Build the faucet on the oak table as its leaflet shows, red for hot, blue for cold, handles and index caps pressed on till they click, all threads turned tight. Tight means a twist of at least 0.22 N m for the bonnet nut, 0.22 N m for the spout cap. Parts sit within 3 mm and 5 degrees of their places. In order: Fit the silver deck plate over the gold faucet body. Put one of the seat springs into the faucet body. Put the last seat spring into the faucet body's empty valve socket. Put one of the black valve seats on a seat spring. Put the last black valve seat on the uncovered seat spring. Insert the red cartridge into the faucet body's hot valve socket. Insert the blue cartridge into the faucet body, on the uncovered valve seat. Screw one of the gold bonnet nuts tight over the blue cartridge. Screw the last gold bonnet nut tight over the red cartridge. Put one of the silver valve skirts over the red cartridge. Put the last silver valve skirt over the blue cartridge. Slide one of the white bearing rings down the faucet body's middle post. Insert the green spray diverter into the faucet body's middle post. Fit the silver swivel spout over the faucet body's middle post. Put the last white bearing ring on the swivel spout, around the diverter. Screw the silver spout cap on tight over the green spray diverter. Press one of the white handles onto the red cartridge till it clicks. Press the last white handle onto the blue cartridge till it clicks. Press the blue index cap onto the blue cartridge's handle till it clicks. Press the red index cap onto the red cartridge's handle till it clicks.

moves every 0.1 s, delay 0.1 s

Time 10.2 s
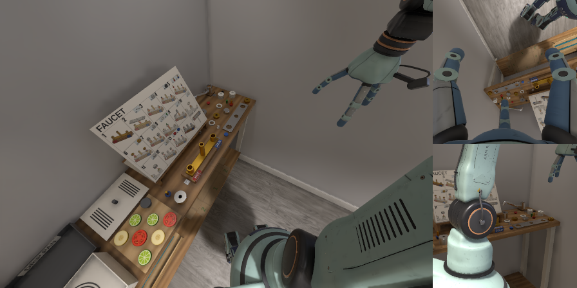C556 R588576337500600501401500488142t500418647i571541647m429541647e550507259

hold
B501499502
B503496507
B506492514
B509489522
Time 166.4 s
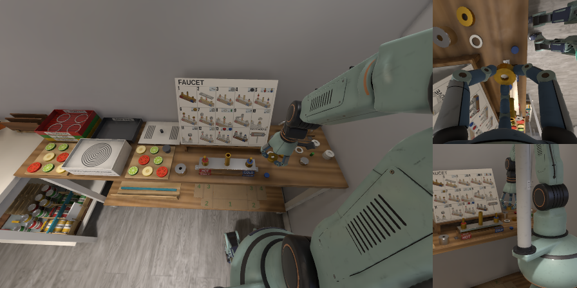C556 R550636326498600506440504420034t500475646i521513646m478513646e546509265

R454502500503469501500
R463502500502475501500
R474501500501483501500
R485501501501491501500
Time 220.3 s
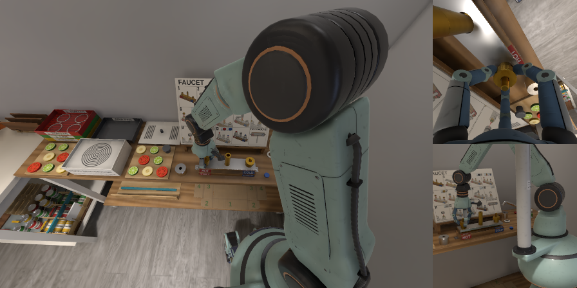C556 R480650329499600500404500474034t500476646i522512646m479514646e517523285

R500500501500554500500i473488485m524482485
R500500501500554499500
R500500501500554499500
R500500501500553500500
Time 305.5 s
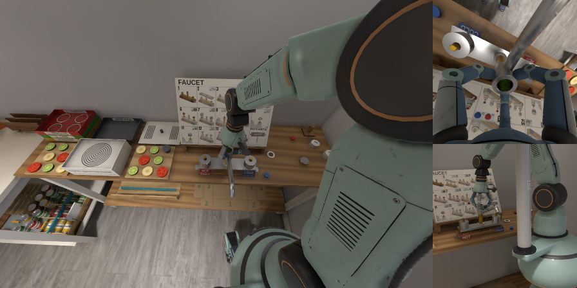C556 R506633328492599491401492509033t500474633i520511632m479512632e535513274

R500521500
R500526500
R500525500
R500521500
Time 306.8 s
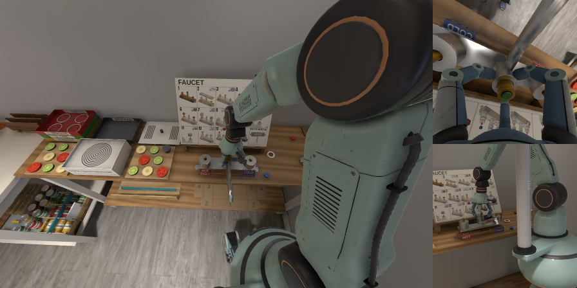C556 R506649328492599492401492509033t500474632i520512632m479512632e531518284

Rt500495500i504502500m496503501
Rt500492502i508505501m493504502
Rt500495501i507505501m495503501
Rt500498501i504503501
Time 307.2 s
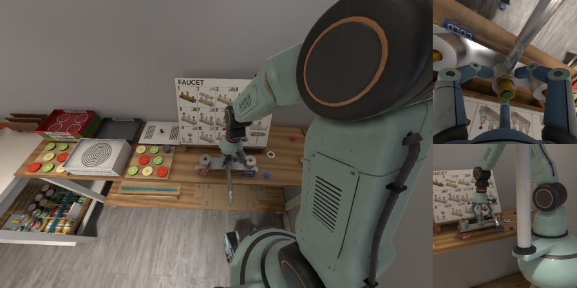C556 R506649328492599491401492509043t500469633i525514633m474515633e531518284

Rm499500500
hold
R500499500
R500496500
R500491500
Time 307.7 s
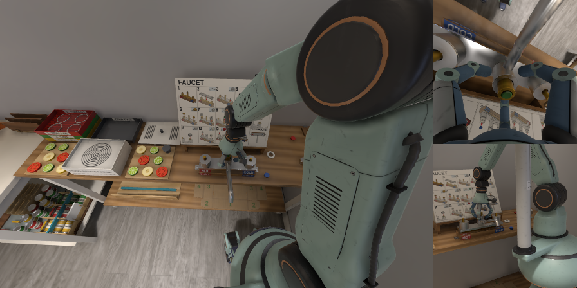C556 R506648328492599491401493510050t500467634i529517634m471516633e532518284

R501482500
R504474501501501500500
R511469503501503499500
R518468504501505499500
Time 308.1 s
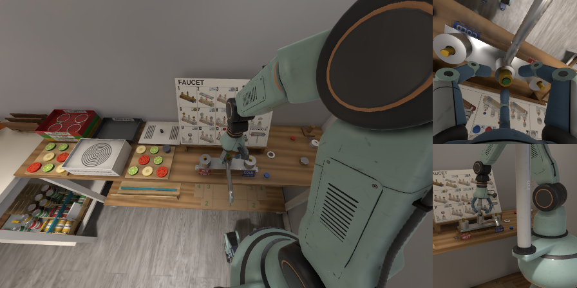C556 R507639328492599492401493511050t500467634i529517634m471516633e534515279

R528478505501506499500
R538490506502506499500
R544503506502506499500
R547512506501506499500
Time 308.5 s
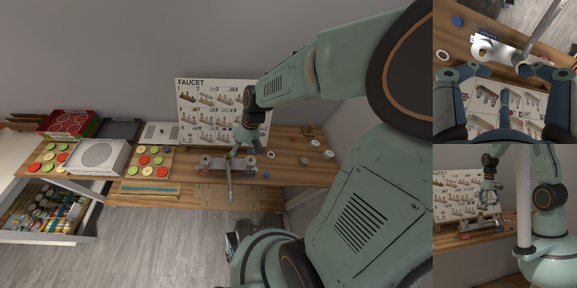C556 R521631331492600495402493519050t500467634i529517634m471516633e539511271

R549516505500505498500
R549517505501505498500
R550518504501505499500
R548518505501505499500
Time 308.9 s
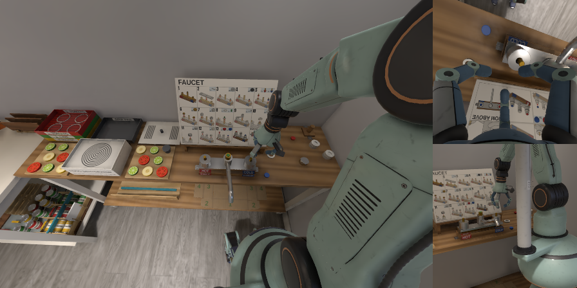C556 R542638333493600497404494527050t500467634i529517634m471516633e545513275

R546520507501505498500
R541521509501505498500
R531527513502505499500
R519532518502505499500
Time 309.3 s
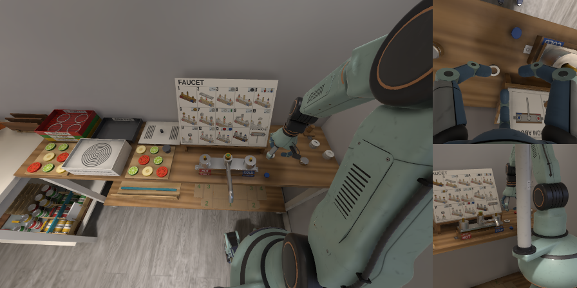C556 R561647337494600499406494534050t500467634i529517634m471516633e552517283

R509535521501505498500
R503535522502504498500
R500527518502503499500
R500517511
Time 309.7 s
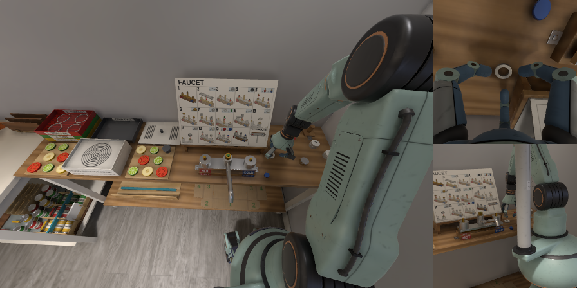C556 R565662346495600501409495540050t500467634i529517634m471516633e556526297

R500508505501501500500
hold
hold
hold
R500504500t500501499i499500499m501500500
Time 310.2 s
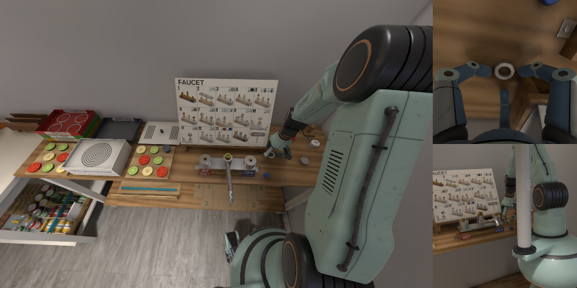C556 R565665348495600502409495541050t500467634i529517634m471516633e556530301

R500508500
R499512500
R499515500501500499500
R499512500
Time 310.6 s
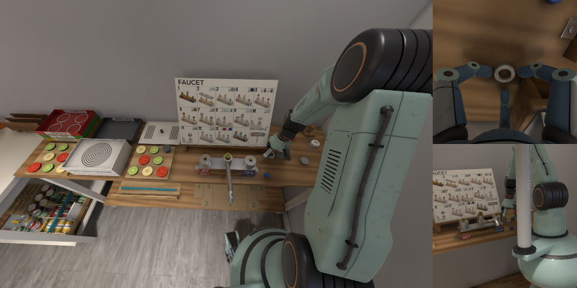C556 R565668348495600502409495541049t500468633i528517633m472516633e557532303

R500507500
hold
R500501500t500499501
hold
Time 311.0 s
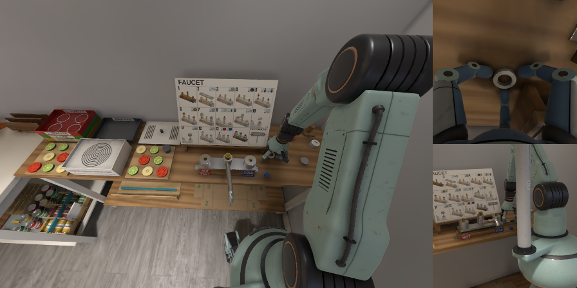C556 R565672348496600503409495541048t500469632i528517633m472516633e557534305

hold
Rt500504500i496497499m504498499
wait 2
Rt500502500i496498500m505497500
Rt500506500i496498500
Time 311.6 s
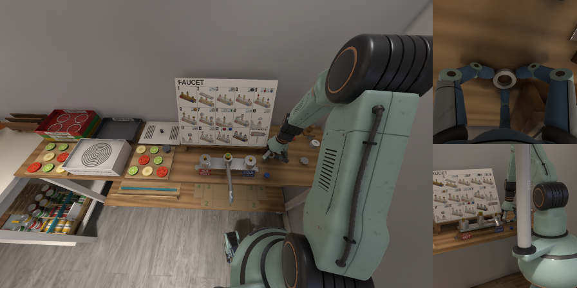C556 R565672348496600503409495541041t500472632i525514632m475515633e557534305

Ri496498500m504497500
Rt500499500i500499500m501499499
Rt500500499i497498498m504498497
Rt500501498i495497497m506497496
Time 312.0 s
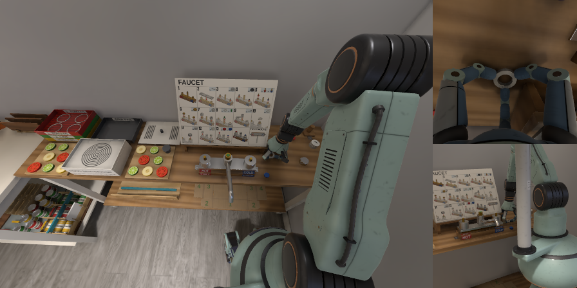C556 R565672348496600503409495541035t500475632i522513633m478513633e557534305

Rm505497498
R500499500t500503499
R500496500
R500493500
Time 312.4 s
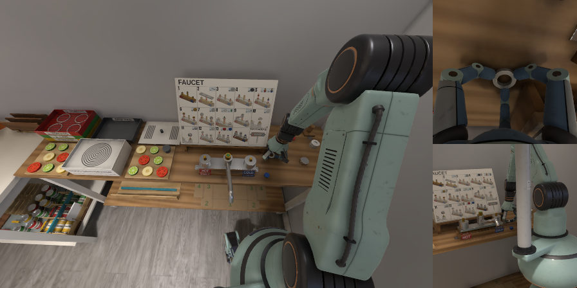C556 R565672348496600503409495541034t500474632i522512632m479512632e557534305

R500493500
R500495500
hold
R500499500
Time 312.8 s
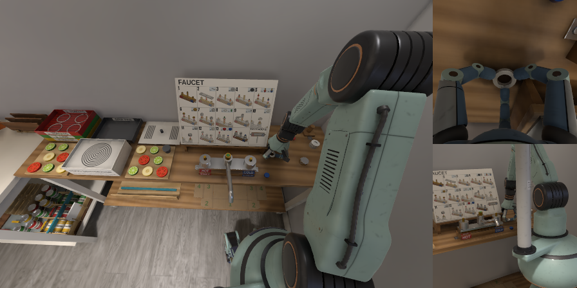C556 R565669348496600503409495541034t500474632i522512632m479512632e557532303

hold
hold
R500496498
R500490495500501500500
R498480489
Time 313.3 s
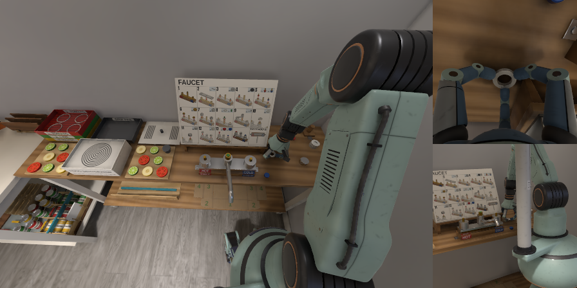C556 R565668348496600503409495541034t500474632i522512632m479512632e556532302

R497472482499502500500
R496465476499503500500
R495461472499503500500
R490462473499503499500
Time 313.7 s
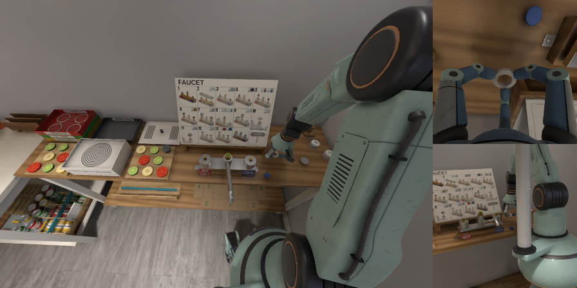C556 R564657341496600503410495544034t500474632i522512632m479512632e554522292

R483466478499503499500
R473473488
R463478496499501500500
R457483502499501500500
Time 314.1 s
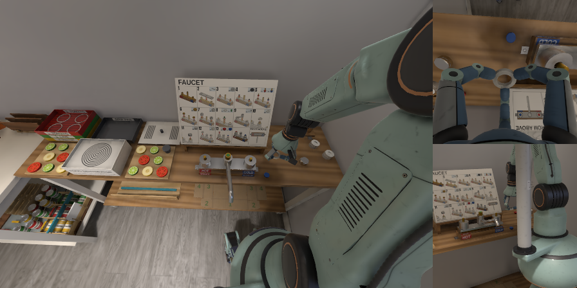C556 R556642331497600503412496548034t500474632i522512632m479512632e549513275

R453485506499501500500
R450486507499501500500
R450489506499500500500
R451494505499499500500
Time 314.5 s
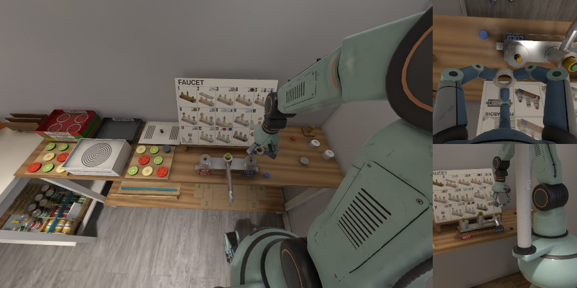C556 R536635333499600502413498549034t500474632i522512632m479512632e543511271

R451499503499497500500
R454504501499496500500
R459507500500496500500
R469507500500496500500
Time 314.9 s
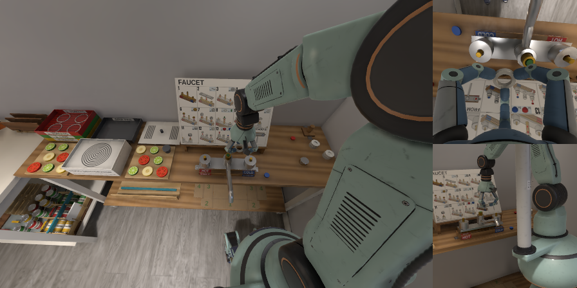C556 R515634334500600500411500546034t500474632i522512632m479512632e537512273

R482505500
R491502500
hold
hold
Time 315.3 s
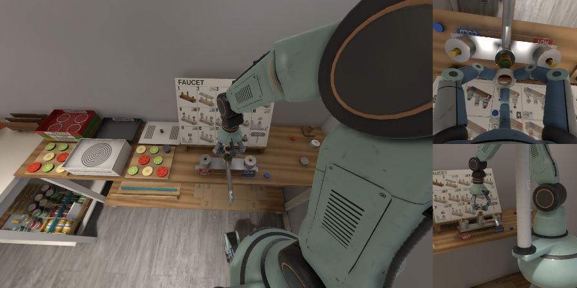C556 R505636333500600500410500543034t500474632i522512632m479512632e533514276

hold
R502501495502499502500
R502503490503499502500
R502503488503500502500i496499499m504497498
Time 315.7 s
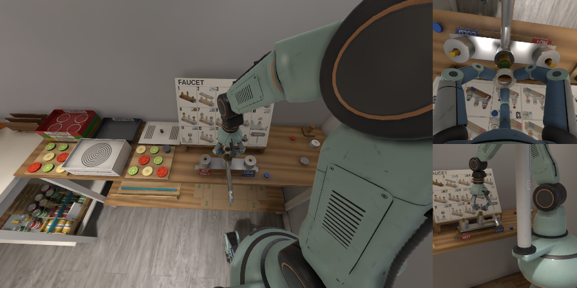C556 R505636333499600501409499542034t500474632i522512632m479512632e533514275

R502503491502500502500
R501505496
R500507499
R500508500
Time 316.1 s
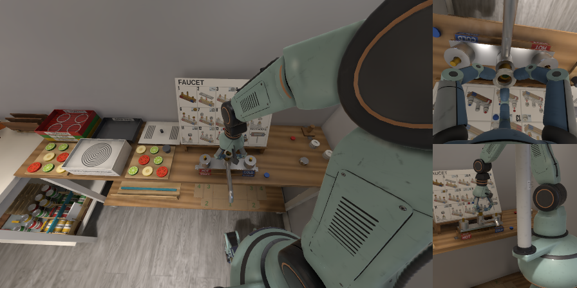C556 R506638329496600504409495542034t500474632i521512632m478512632e534512273

R500507500
R500505499
hold
hold
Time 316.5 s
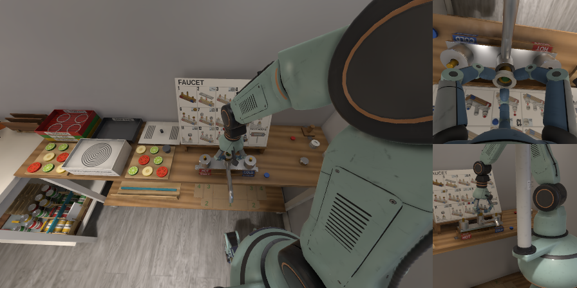C556 R506640329496600504409495542034t500475631i521512631m478512633e533513274

R500502499509500494500
R500501499515501489500
R499501499512500493500
hold
